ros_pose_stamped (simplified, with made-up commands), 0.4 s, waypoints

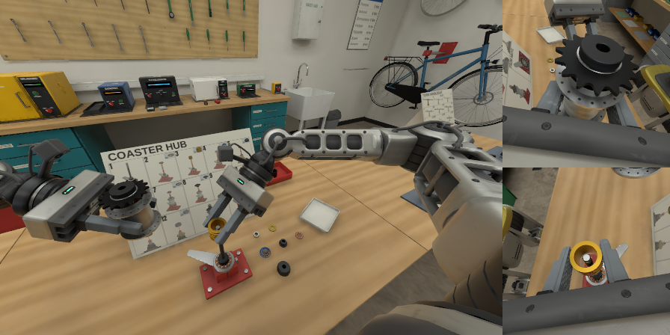R 336 -72 186, -18 75 -64, 97 24 0, 37. L 391 43 235, -37 -85 -37, -92 40 0, 48. Base. Camera 119 -40 475, 74 -38 -56, -45 -89 0
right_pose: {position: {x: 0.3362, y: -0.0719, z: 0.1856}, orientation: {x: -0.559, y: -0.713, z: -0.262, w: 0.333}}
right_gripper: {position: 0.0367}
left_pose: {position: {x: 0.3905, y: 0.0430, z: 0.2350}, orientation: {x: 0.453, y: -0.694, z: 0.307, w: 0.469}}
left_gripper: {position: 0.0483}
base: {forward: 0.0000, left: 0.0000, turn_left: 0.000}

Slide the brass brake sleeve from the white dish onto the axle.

right_pose: {position: {x: 0.3360, y: -0.0716, z: 0.1328}, orientation: {x: -0.559, y: -0.713, z: -0.262, w: 0.332}}
right_gripper: {position: 0.0254}
left_pose: {position: {x: 0.3902, y: 0.0432, z: 0.2364}, orientation: {x: 0.452, y: -0.694, z: 0.308, w: 0.469}}
left_gripper: {position: 0.0382}
base: {forward: -0.0006, left: 0.0000, turn_left: 0.000}
